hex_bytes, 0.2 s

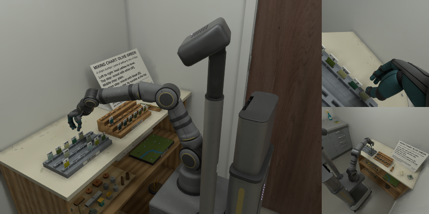R -408 629 1018, -10 99 5, -85 -11 51, 16, tips 13 24 104, 18 53 106, 4 53 105. Base. Camera 1535, -1 46 89, 100 3 0

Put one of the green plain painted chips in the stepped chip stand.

87A8208777F77FA7F9CCA800800800800800800800800800800800800
